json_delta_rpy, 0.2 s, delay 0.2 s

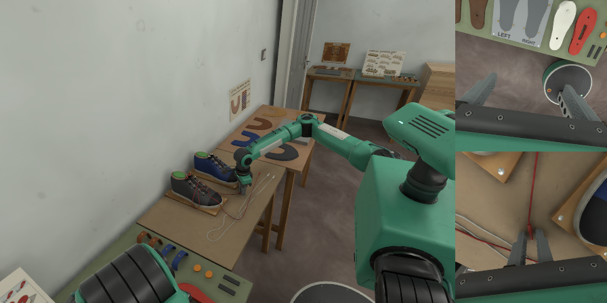R 613 -221 13, 0 1 -100, 68 -73 -1, 16. L 456 533 367, 0 0 -100, 0 -100 0, 110. Base. Camera 314 599 817, 35 -76 -54, -91 -41 -2

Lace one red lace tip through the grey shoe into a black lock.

{"right": {"position": {"x": 6.9, "y": 6.8, "z": 1.9}}}
